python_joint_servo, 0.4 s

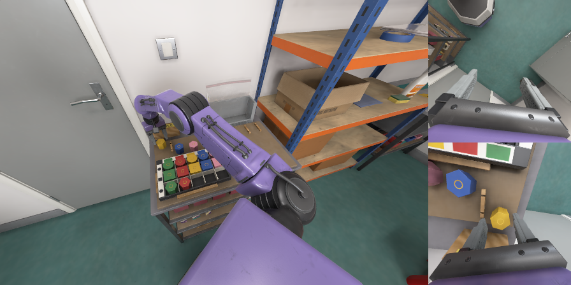R joints 112 3 -4 47 24 -77 29, 665 -292 841, 0 0 -100, 22 98 0, 56. L joints 165 -14 -38 98 49 -94 -12, 429 402 1100, 0 0 -100, 0 100 0, 94. Torso joints 663. Base. Head -50 47. Camera 101 -62 1380, 44 -53 -73, -77 -64 0
right.servo_j([1.960, 0.054, -0.063, 0.816, 0.419, -1.345, 0.508])
right.gripper.move(0.056)
left.servo_j([2.877, -0.239, -0.668, 1.718, 0.847, -1.636, -0.209])
left.gripper.move(0.094)
torso.move(0.663)
base.move(0.000, 0.000, 0.000)
head.move(-0.881, 0.812)

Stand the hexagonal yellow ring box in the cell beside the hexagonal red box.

right.servo_j([1.923, 0.053, -0.063, 0.806, 0.412, -1.312, 0.496])
